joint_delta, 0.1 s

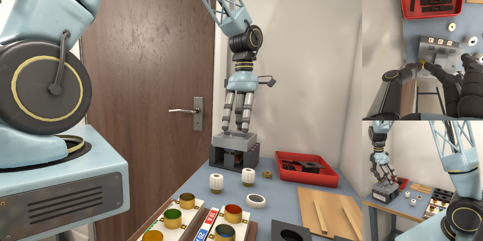R joints -25 24 -20 111 10 48 148, 641 76 141, -2 -2 -100, -86 -51 2, 3, tips 0 -13 176, 30 100 174, 0 13 179, -30 102 173. Torso joints 480. Camera 88 -397 264, 53 83 -17, 84 -54 0

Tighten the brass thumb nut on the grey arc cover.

R471510461498534507655497t500506497i500505497m500486494r500503498
